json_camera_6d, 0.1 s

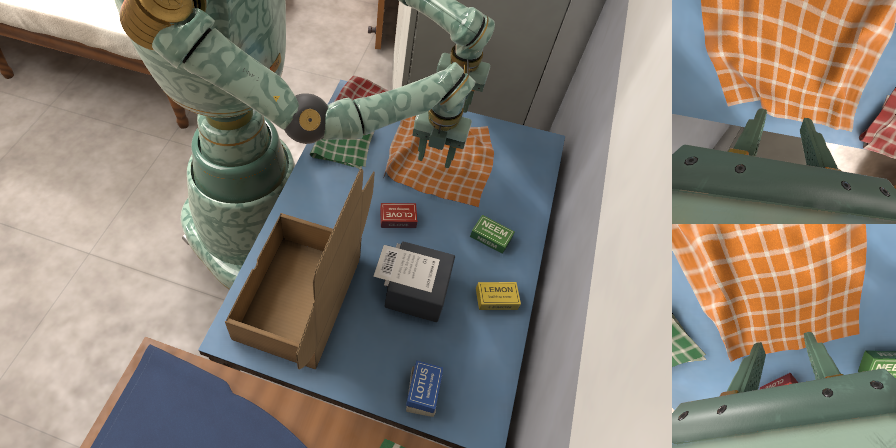R 221 -147 1300, -1 57 82, 94 29 -19, 50. L 285 -289 1398, -1 57 82, -94 -29 19, 44. Base. Camera 1063, 0 -56 -83
{"right": {"position": [0.221, -0.147, 1.300], "rotation": [0.345, -0.772, 0.533, 0.938, 0.288, -0.191], "gripper": 0.050}, "left": {"position": [0.285, -0.289, 1.398], "rotation": [-0.348, 0.769, -0.536, -0.938, -0.290, 0.192], "gripper": 0.044}, "base": [0.000, 0.000, 0.000]}

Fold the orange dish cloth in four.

{"right": {"position": [0.220, -0.145, 1.303], "rotation": [0.346, -0.772, 0.533, 0.938, 0.287, -0.192], "gripper": 0.044}, "left": {"position": [0.285, -0.287, 1.400], "rotation": [-0.348, 0.769, -0.536, -0.938, -0.289, 0.193], "gripper": 0.044}, "base": [0.000, 0.000, 0.000]}
